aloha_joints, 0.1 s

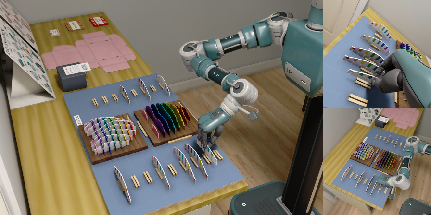R joints 68 24 -88 124 25 -100 94, 459 47 82, 12 1 -99, 99 -3 12, 0, tips 15 40 124, 16 53 125, 6 43 68, -9 40 60, -21 40 55. Torso joints 657. Camera 956 888 947, -29 -75 -59, -93 37 -1
[1.192, 0.416, -1.534, 2.159, 0.441, -1.753, 1.639, 0.00, 0.015, 0.040, 0.124, 0.016, 0.053, 0.125, 0.006, 0.043, 0.068, -0.009, 0.040, 0.060, -0.021, 0.040, 0.055, 0.657]

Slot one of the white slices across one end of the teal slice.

[1.255, 0.543, -1.480, 2.226, 0.537, -1.602, 1.462, 0.00, 0.016, 0.048, 0.121, 0.018, 0.045, 0.122, 0.006, 0.043, 0.065, -0.009, 0.041, 0.058, -0.021, 0.040, 0.054, 0.658]
